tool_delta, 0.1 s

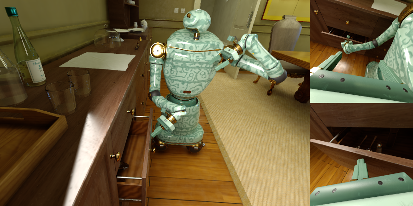R 18 618 718, -73 53 -43, -49 2 87, 0. L 346 247 900, -77 64 -2, -2 1 100, 110. Camera 833, 2 49 87, 100 -4 0

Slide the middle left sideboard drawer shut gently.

R514520520488504507500 L501501500500500500500
